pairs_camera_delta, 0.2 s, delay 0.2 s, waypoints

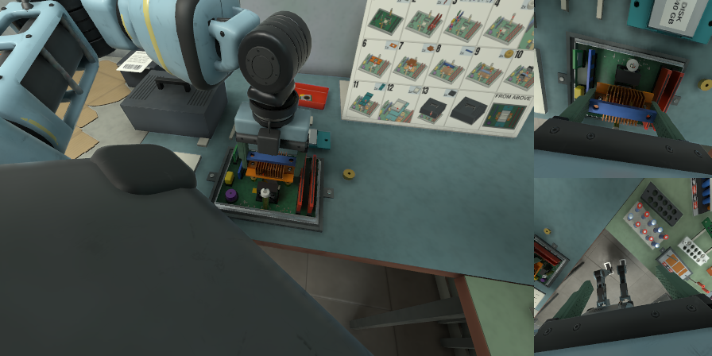R 306 71 51, 0 59 81, 73 55 -40, 110. L 9 -25 432, -1 59 81, 98 16 -11, 91. Base. Head 43 54. Camera 400, 0 -59 -81

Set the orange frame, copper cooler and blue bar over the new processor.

R: position x=+1 y=-1 z=+1 | L: position x=+0 y=+3 z=+4 rotation rx=+0.1 ry=+0.2 rz=+0.1 grip=-6 | base forward=+0 left=+0 turn_left=+0.0
